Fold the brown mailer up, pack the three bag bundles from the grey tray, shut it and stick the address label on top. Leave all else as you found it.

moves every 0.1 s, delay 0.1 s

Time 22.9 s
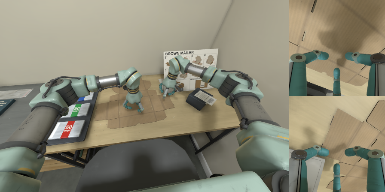C546 R537627374489599494401488489044t500470633i526515633m474515633e590564323 L482626347502600501530499595046t500532637i526485635m474484635e420564313

R496499504497502493500 L457498520501501495500t500503498i500500497
R496499504498501493500 L455500521501501495500t500498495
R497499504497501493500 L455501521501501495500t500497497
R497500503497501493500 L455501521501500495500t500496500i494503497m506504497
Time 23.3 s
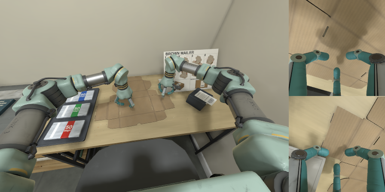C546 R536627376496599491401495491044t500470633i526515633m474515633e583562326 L469626353507600501531497595045t500532633i526485633m474485633e409564309

R497500503497502493500 L455501522501500495500t500492499i488507494m512507493
R496499504498502493500 L455501522502501495500t500501500i501500500m500500499
R496499504498501493500 L455501521502501495500t500501499i505497502m495497502
R496499504497501494500 L455501521502501495500t500503500
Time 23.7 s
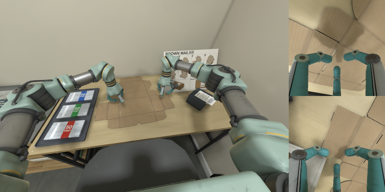C546 R535627377505599487400504493044t500470633i526515633m474515633e576560328 L451627363514599503532493595040t500530633i524486631m477487631e401565305

R497500504497501494500 L455501521501500495500
R498499503498501495500 L464500517501500496500
L478500509
hold
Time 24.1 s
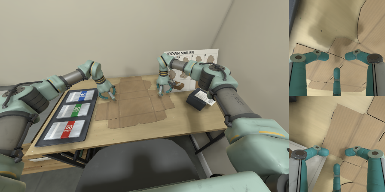C546 R535628379510598484401509493044t500470633i526515633m474515633e569559330 L440627368519598503531491595043t500530633i526485632m474485632e397565303

hold
L501498499
hold
hold
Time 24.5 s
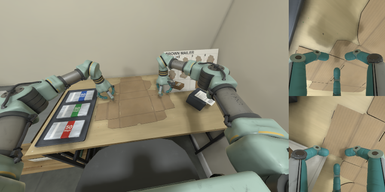C546 R535628379510598484401509493044t500470633i526515633m474515633e569559330 L440627368518598504531491595044t500530633i526485632m474485632e397565303

hold
L502498499
hold
R501499498
hold
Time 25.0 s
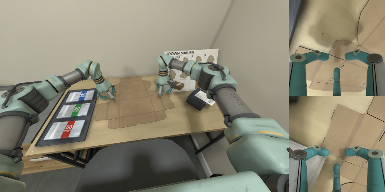C546 R535628379510598484401509493044t500470633i526515633m474515633e569559330 L440627368518598504531491595044t500530633i526485632m474485632e397565303

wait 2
R500504499 L501504498
R500510499 L501510498
R500515499 L501515498
R500515499 L501516499
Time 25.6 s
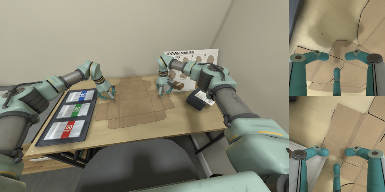C546 R535630379510598484401509493044t500470633i526515633m474515633e569561330 L441630368518598504531491595044t500530633i526485632m474485632e398567303

R500513498 L501513498
R500509497 L501509498
R501504494 L506503494
R502500490 L512501490
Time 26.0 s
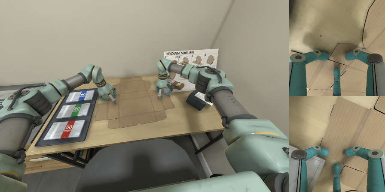C546 R535635378510598485401509493044t500470633i526515633m474514632e569564330 L441634368518598504531491595044t500530633i526485632m474485632e398570303

R505500486500501500500 L515499487500501500500
R509500484 L514499487
R513500482499502500500m499501501 L514499487500502500500i500500501
R516500480499502500500 L515499487
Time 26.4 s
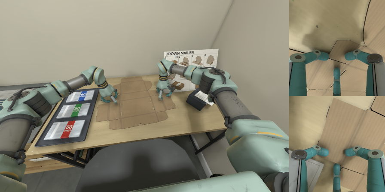C546 R537635375510598485401509494044t500470633i526515633m474515632e575564328 L445634364518598504532491594044t500530633i526485632m474485632e397570302

R516500479 L516499486500502499500e502508500
R517500479499502500500m500501501 L516500486500502499500i500499501
R516500479499502500500 L515500485
R517500479499502499500 L515500486500502500500
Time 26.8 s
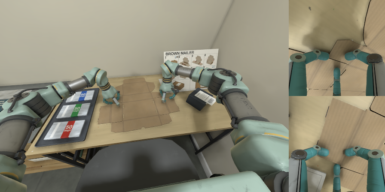C546 R543634368509598484400509497045t500470633i526515633m474516632e585564326 L451634360519598503535490593044t500530633i526486632m474485632e397572302

R516500479499502499500 L515500486500502500500i500498501
R515500480 L514500487500502500500
R514501482500502500500 L513500488
R511501485 L511500490500501500500
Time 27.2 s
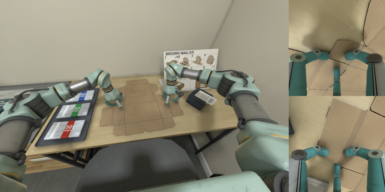C546 R547634362510598484400510499045t500470633i526515633m474516632e592564322 L455634356519598503536490593044t500530633i526485632m474485632e397572302

R508500490 L507500493i499498501
R504500494m499499501
L501500498
hold
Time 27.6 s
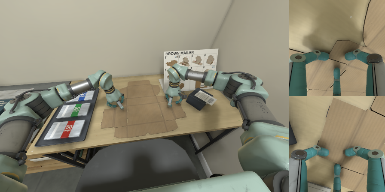C545 R549634359509598485400509500044t500470633i526515633m474516632e595564321 L458634354518598503537490592044t500530633i526485632m474485632e397572302

hold
R502497501m499499501 L500498499
R502493503 L499496500i501498501
R502488507500500501500 L498493502
R498486509501499503500 L496490503i501499500
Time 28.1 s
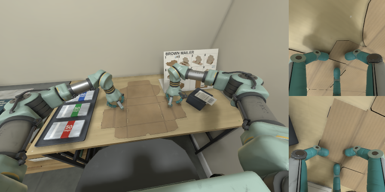C546 R550633360509598484400509500045t500470633i526515633m473515633e595563321 L457634354518598503537490592044t500530633i526483633m474485632e397572302

R492488512503497507500m501500500 L496489504i500501500
R486493514505495511500 L495490505i500502499
R481496516507494514500 L495492510
R479498516508493515500 L494494513500499500500
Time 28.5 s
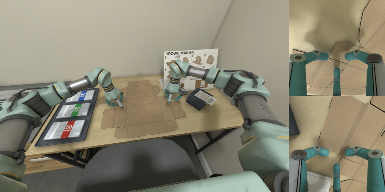C546 R545630366497599490400496494044t500470633i526515633m474515633e595563321 L456630357519598503537490592044t500530633i526485633m474485632e397570303

R479498517508493515500 L495496511
R480499516507494515500
R486499511505496511500
hold
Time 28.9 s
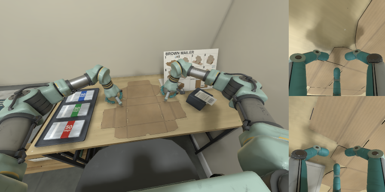C546 R538630371481598497403481487044t500470633i526515633m474515633e595568320 L455630359519598503536491593044t500530633i526485632m474485632e398569303

hold
hold
R499505498 L500505499
R499511498 L501511499
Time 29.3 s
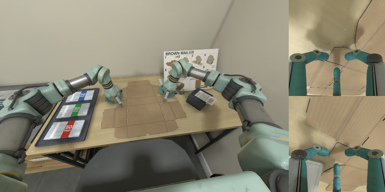C546 R538630372481598497403480486044t500470633i526515633m474515633e596568320 L455630359519598503536490593044t500530633i526485632m474485632e398569303

R498514498 L502514498
R497510499 L503511499
R495505499 L505506499
R494502498m500500499 L506501500500500499500
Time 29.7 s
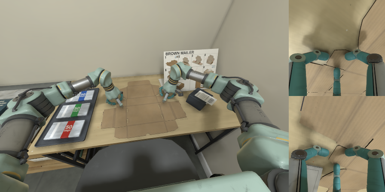C546 R537634372481598497403481486044t500470632i526515633m474515633e595570320 L455634360519598503536490593044t500530633i526485632m474485632e399572303

R493500497499499505500 L507499500501500495500
R493499497499499510500 L506498500501500490500
R494497497498500515500 L505496499502500485500i500499501
R495495497497500518500t500499501 L504494499503500482500
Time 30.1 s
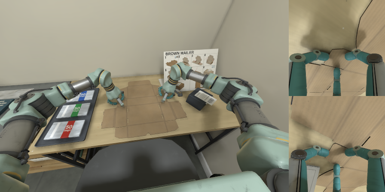C545 R535633372473596497405473486045t500468633i526515633m474515632e596572319 L458634360527596504535486593044t500530633i527485632m474485632e398574302

R495493498497500518500 L504492499503500482500i499500502
R495492498497499515500t500503500 L504490499502500485500
R494491497498500510500t500505499 L505489499501500490500
R493490497t500507499 L506488499i494503499
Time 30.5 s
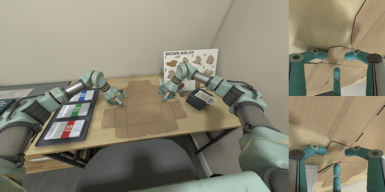C546 R534630371457590494411457487048t500464634i526515633m474515632e599575316 L459630360544590506531478592050t500530633i534480636m474485632e393578298

R492487496t500509498 L507486499i491505497
R491484496500499502500t500510497 L509484499i488507496
R488483496t500511496 L511483499i486508495
R486485496t500512496 L513484499i484509494
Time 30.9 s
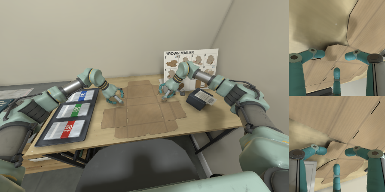C545 R533626371456590494411456487047t500465634i526515633m474515632e600573317 L459626360544590507531478592051t500530633i535479635m474485632e393576298

R484487496t500512497 L515486500i482510494
R483489495t500511498 L517489500i481511494
R481492495 L519491501i482510495
R483495495t500502503 L519494500500501498500i487508498
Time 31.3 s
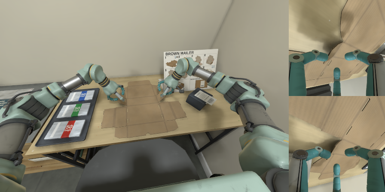C545 R530621371456590494411455487038t500478627i526515633m474515632e599571319 L463621362544590507531477592038t500530633i519489626m474485632e395573301

R484497496499500502500t500498505 L517496501500501498500i496502503
R484498495499500503500t500494507 L515497500500500497500i502498506
R483498495t500491508 L515497500i507496508
R482500495t500489509 L515498500i511494509
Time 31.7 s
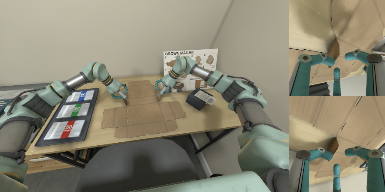C545 R524618370453588494413453487037t500480627i526515633m474515632e596571319 L469619362546588507531477592035t500530633i515491629m474485632e398573303

R480501495t500487510 L517499501i513492510
R478503494t500485510 L519497503i510494505
R475504494500500502500t500488506 L523498503501500499500i508495503
R475500495500500503500 L525500502501500497500i505497501
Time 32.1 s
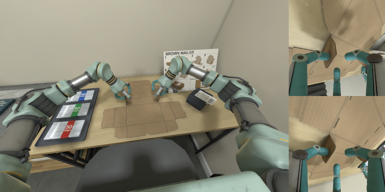C546 R518619369453588493413453487047t500465637i526515633m474515632e593572320 L475619362547588507531477592045t500530633i527484635m474485632e402573304

R475503494500500504500t500499499 L525503501501500496500i503499500
R475507494499500504500t500501498 L524507501501500496500i501500499
R477511495499500504500t500503498 L522511502501500496500i499501498
R480514496499500504500t500504498 L519514502501500496500i498501498
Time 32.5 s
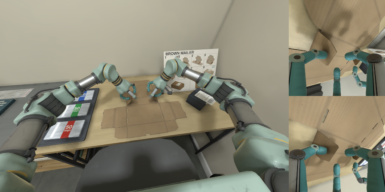C546 R508622367449586492415448488047t500466635i526515633m474515632e589575322 L485622364551586508530474592046t500530633i530483634m474485632e407577306

R484516497t500504498 L515517502i497501498
R487517497t500504498 L512517501i497501498
R490516497 L509516500i497501499
R494514498 L506514499i498501499
